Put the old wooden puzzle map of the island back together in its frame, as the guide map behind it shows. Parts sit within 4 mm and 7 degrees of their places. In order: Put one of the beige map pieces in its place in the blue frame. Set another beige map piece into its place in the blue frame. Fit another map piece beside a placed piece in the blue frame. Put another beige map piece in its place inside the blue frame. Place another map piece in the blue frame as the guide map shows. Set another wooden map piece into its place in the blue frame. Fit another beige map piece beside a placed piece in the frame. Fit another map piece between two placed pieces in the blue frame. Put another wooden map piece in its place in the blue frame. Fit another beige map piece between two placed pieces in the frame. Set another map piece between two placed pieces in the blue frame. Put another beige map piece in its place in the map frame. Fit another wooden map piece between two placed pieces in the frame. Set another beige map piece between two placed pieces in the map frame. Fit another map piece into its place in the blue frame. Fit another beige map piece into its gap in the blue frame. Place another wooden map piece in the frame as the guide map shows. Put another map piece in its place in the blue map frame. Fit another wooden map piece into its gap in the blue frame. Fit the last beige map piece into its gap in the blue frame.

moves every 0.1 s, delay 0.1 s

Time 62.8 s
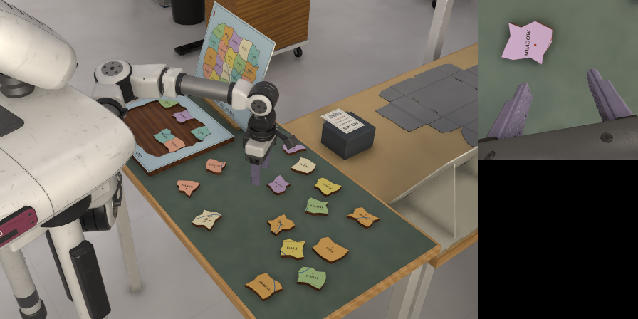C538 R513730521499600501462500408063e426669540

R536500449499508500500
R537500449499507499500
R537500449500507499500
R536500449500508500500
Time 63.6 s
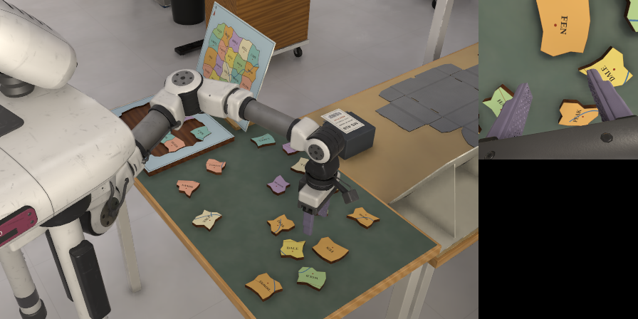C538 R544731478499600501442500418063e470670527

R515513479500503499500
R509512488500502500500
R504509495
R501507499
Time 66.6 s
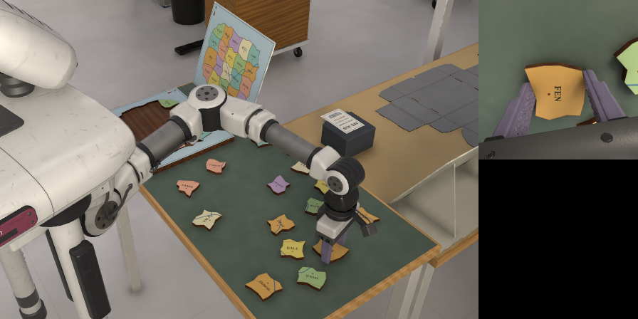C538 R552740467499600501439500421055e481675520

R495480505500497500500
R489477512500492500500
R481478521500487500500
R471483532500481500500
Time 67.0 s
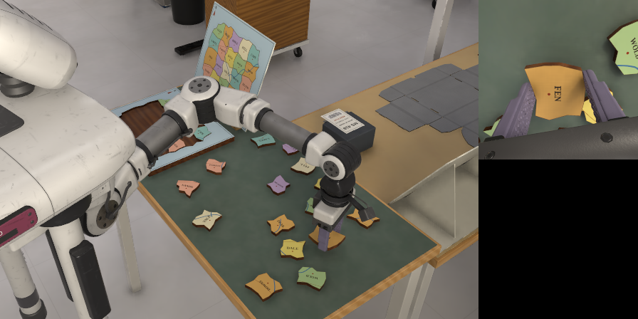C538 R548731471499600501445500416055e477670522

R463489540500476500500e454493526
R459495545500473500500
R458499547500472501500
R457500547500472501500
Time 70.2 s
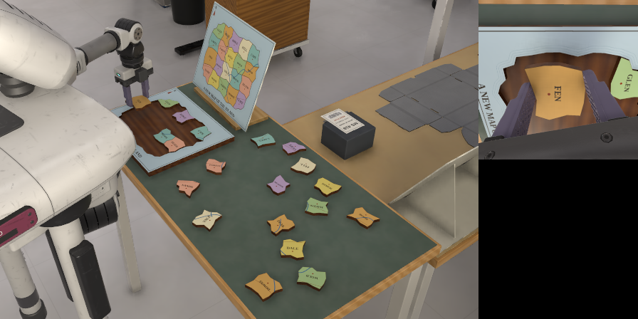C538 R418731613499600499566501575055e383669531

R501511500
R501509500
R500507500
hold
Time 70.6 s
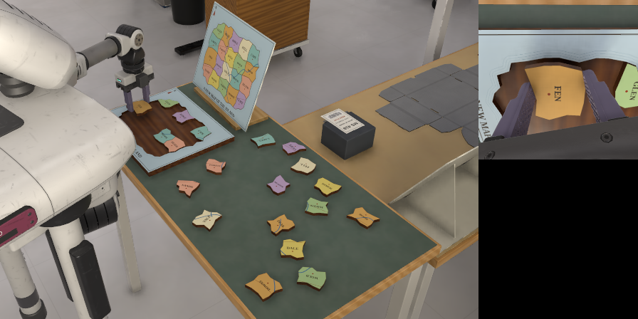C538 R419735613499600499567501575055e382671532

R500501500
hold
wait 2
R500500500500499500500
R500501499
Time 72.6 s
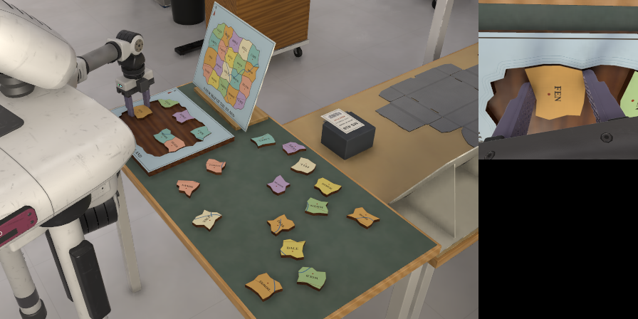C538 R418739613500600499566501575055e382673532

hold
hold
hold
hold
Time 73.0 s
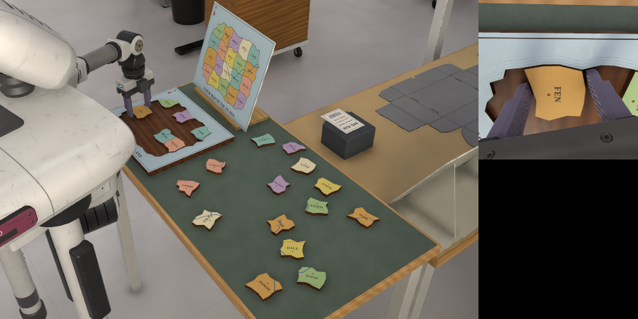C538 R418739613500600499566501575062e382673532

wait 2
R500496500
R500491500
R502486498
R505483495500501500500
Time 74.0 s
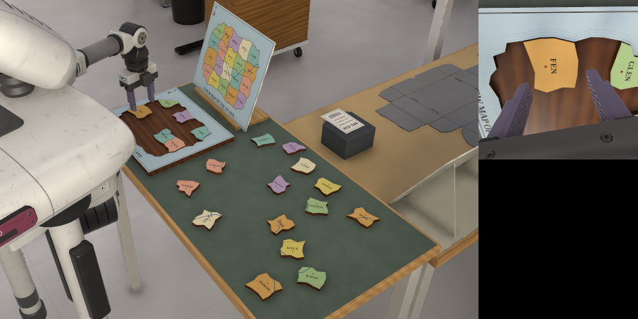C538 R424731608500600499568501574062e381668530

R546499462499506500500
R548500460499507500500
R549500459500507500500
R550500459500506500500
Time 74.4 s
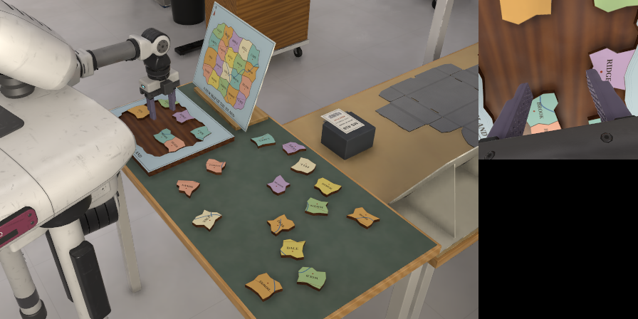C538 R442730593499600499574501568062e381665529

R550500459499506500500
R549500459499507499500
R549500459500507499500
R548500460500506500500
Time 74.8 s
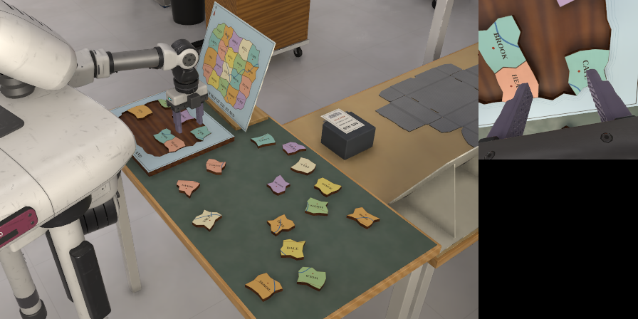C538 R464730576499600499580501560062e387661531

R549500460500506500500
R549500459500507500500
R549500459500507500500
R549500460499506500500e538503510
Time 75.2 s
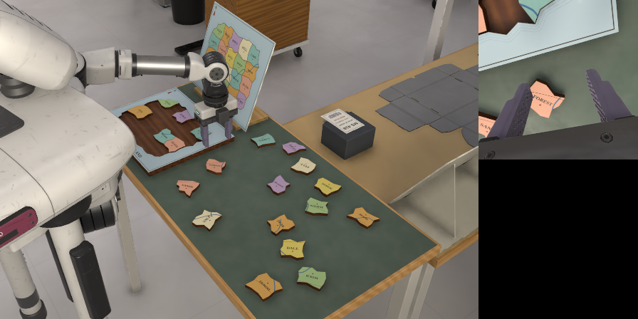C538 R484730558499600500585501552062e399659534

R549500460499506499500e540503508
R548500460500506499500e543501505
R547502460500507500500
R546506461500506500500
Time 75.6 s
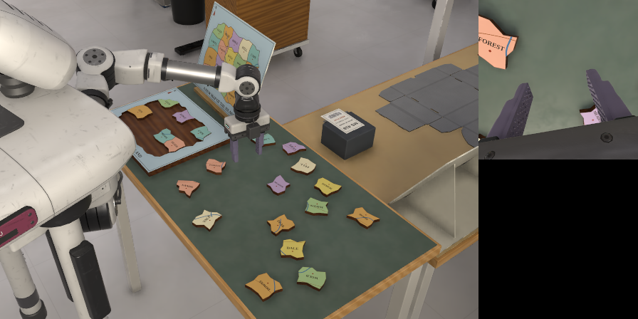C538 R505730541499600500590501544062e416659538

R540510467500505500500
R532511474500504499500
R521512483500503499500
R512512490
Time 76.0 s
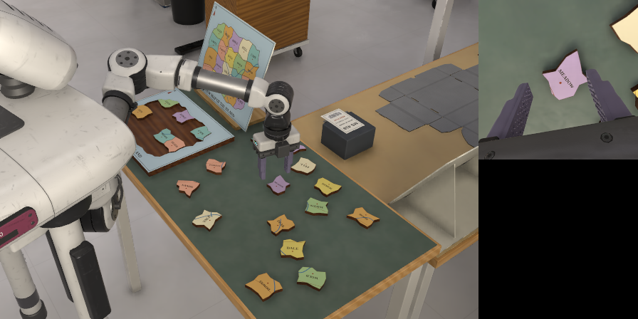C538 R522733527499600500593501537062e434661537

R505510496
R501507499
hold
hold
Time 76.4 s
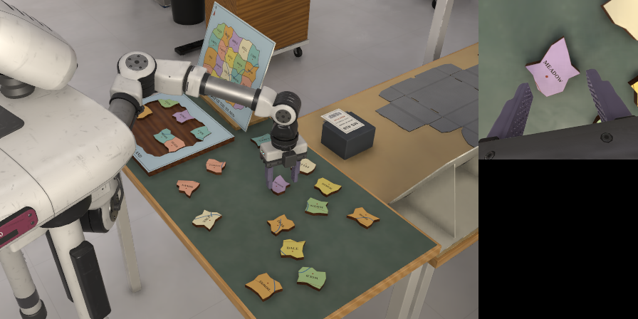C538 R525737524499600500593501536062e438663537

hold
R500500500
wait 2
R500501500
R500502500
R500503500
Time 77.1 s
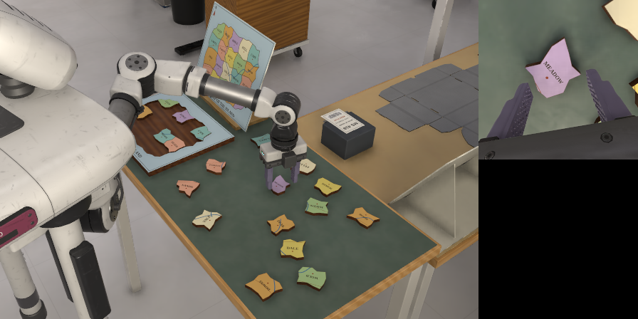C538 R525738524500600500593500536062e438663537

R500504500
R500505500
R500506500
R500505500
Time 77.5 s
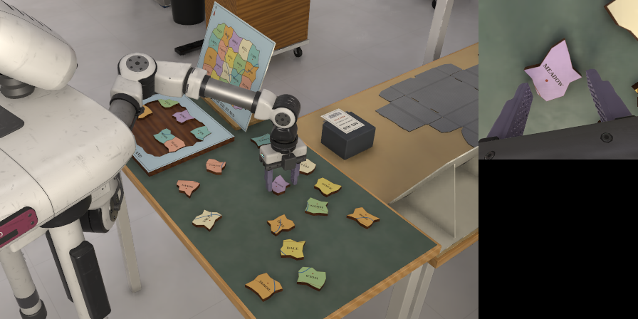C538 R525740524500600500593500536062e438664538

R500504500
R500503500
hold
hold
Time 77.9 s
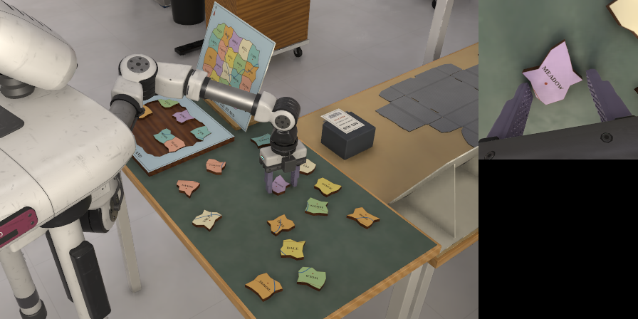C538 R525741524500600500593500536062e438665538

R500500500500499500482
hold
hold
hold
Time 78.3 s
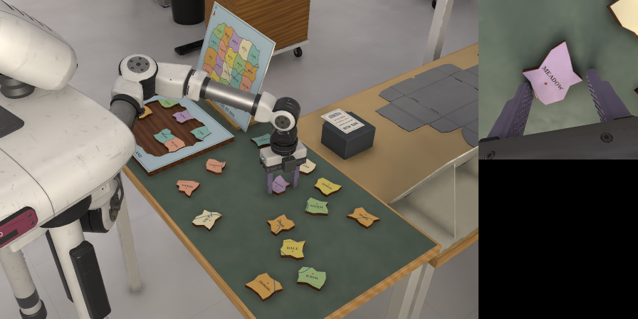C538 R525741524500600500593500537054e439665538

hold
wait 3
R500496500
R499491500
R498484502
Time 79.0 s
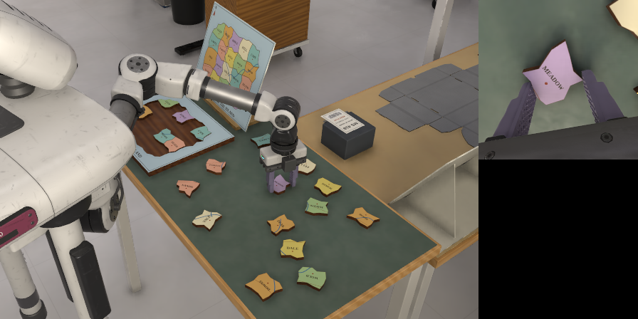C538 R525740524500600500593500537053e438664538

R495479504
R486477510500501500500
R475479518500502501500
R464483527
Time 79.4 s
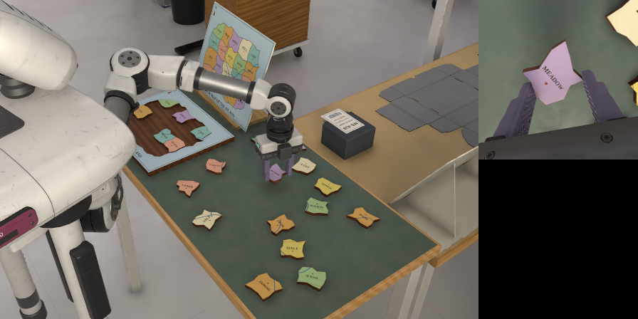C538 R521732528500600500593500536053e434660537

R456489533499502500500
R450495538499503500500e448503500
R447499539500503500500e448505497
R446501540e451504494
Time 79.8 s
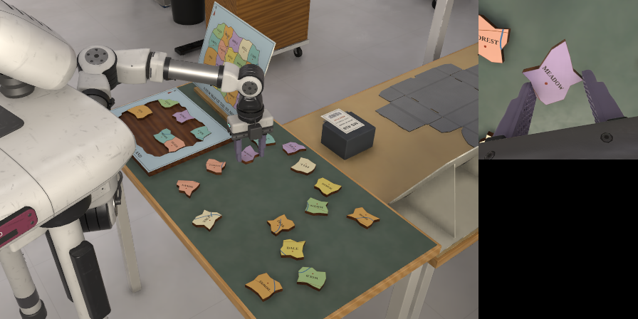C538 R502727542500600499595501533053e416658537

R446501540500502501500e454503491
R446500540500503501500e458505490
R446500540501503500500
R447500540501502500500
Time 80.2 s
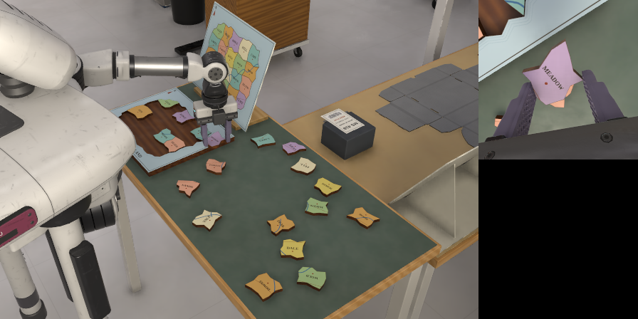C538 R479728559499600499596501529053e396661534

R447500540500502500500
R447500540500503500500
R446500540
R446500540501502501500
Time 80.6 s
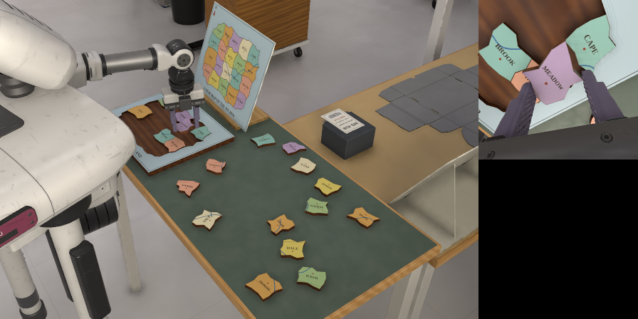C538 R456728576500600499597500525053e381663529

R448500539501503501500
R453500535
R460500530500502500500
R471503522
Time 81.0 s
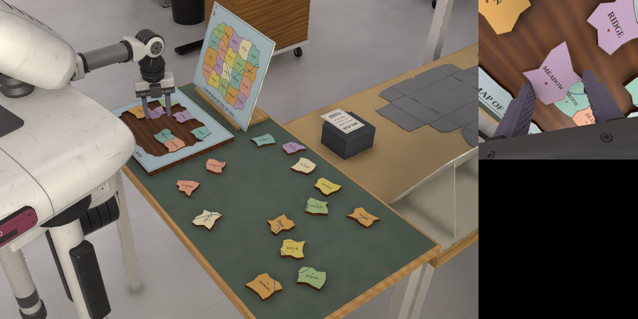C538 R435728591500600499597500523053e375666526

R482506514
R492509506
R497511502
R500512500
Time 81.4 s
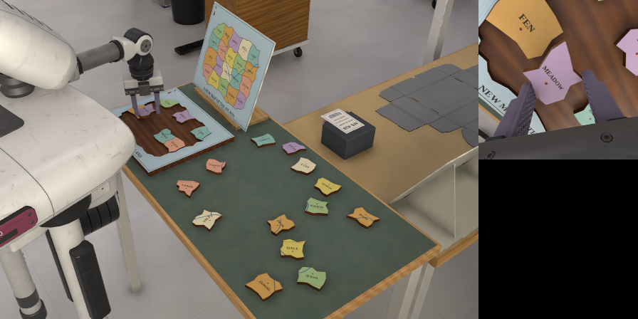C538 R428731596500600499598500521053e373668526

R501512500
R501510500
R500507500
hold
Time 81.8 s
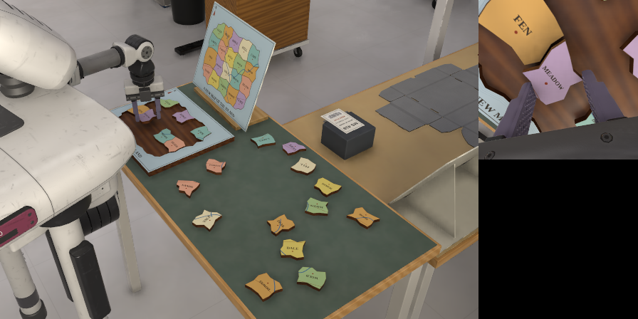C538 R428735596500600499598500522053e373670526

hold
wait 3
R500501500
R501502500
R501503500
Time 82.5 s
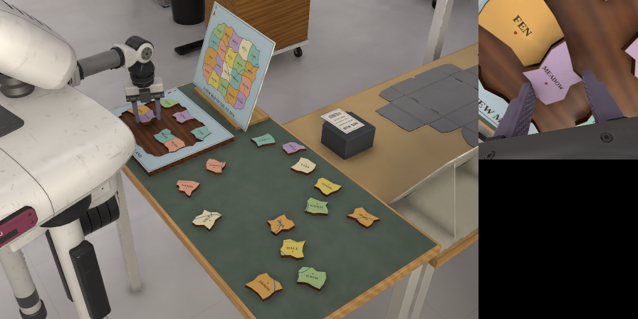C538 R428736596500600499598500522053e373671526

R500505500
R500505500
R500505500
R500504500
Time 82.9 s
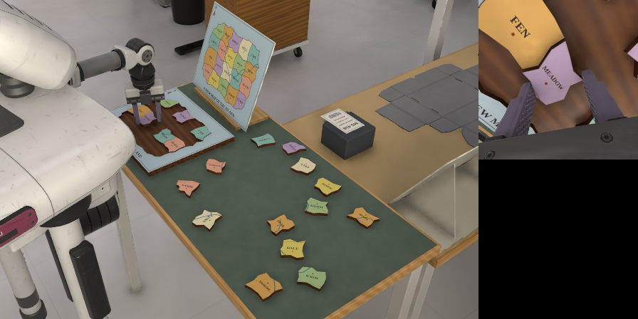C538 R428738597500600499598500522053e373672526

R500503500500499500500
R500502500
hold
hold
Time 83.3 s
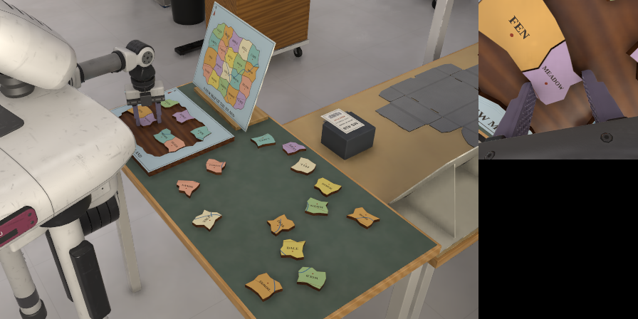C538 R428739597500600499597500522053e373672526

R500500500500500500510
R500500500500500500507
hold
hold
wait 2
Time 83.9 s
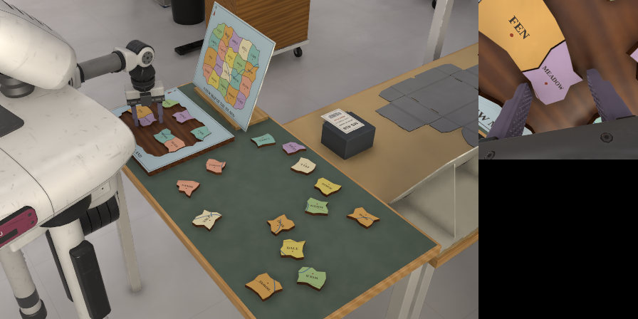C538 R428739597500600499597500522060e373672526

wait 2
R500496500
R500492500
R501487498500501500500
R503484494
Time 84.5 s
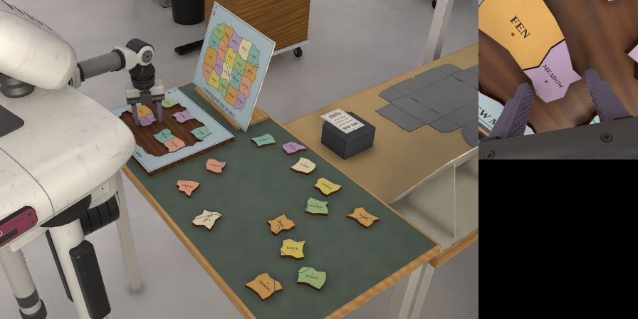C538 R428737597500600499597500522060e373671526

R507484485500503500500
R512486474500505500500
R518491461500507500500
R523496451500509500500e488494489
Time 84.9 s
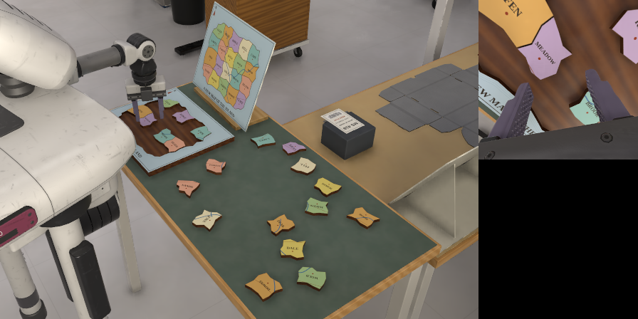C538 R431731590500600500598500518060e371667524

R526500445499511500500e489496490
R528500442499511500500e492495492
R528500441499511500500
R528500441500511500500
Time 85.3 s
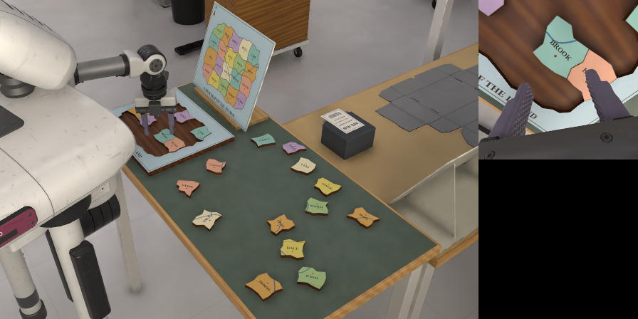C538 R442730568500600500600500503060e367664520

R528500442500511500500
R528500441499511500500
R528500441499511500500
R528500441499511500500
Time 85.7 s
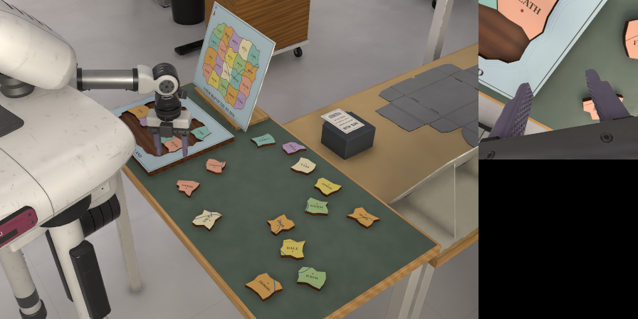C538 R453730543499600500599501487060e368661519

R529500441499511499500
R529501441499511499500e528496517
R528503442499511500500e535496520
R527505445499511500500e540506524
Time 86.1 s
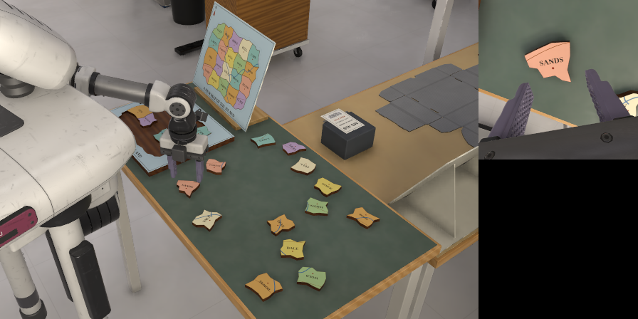C538 R465730518499600500596501471060e377658524

R523508452500509500500e541517526
R518511462500507500500
R512512475499505500500
R507512486499503500500
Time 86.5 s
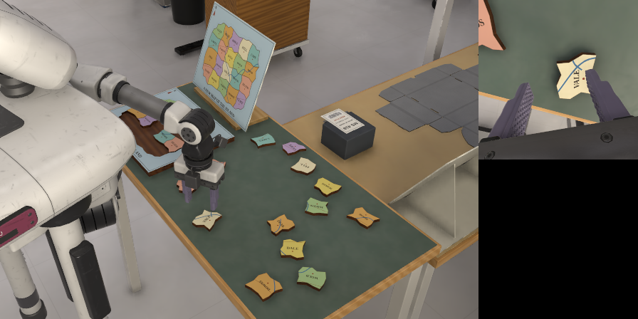C538 R475733498499600501591501459060e394661534

R503509494
R501506498
R500503500
hold
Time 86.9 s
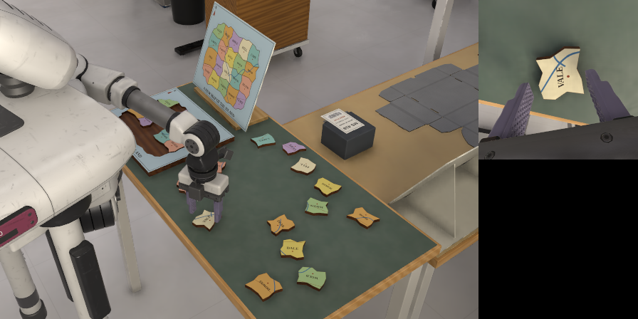C538 R477737494499600500590501456060e399662536

hold
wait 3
R501501500
R501503500
R500504500
